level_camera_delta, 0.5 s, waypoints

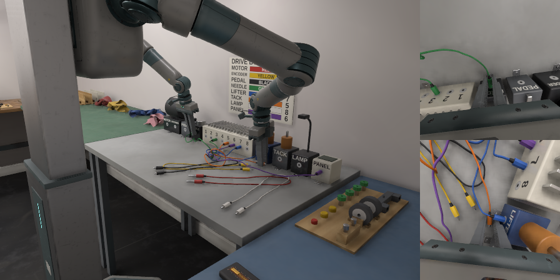R 220 443 1198, 9 99 11, 62 -14 77, 22. L -91 413 1556, 18 97 16, -66 0 75, 13. Base. Camera 460, 0 28 96, 100 0 0

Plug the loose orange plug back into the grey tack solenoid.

R501502500500500500478 L502500501500500500487 B500500500
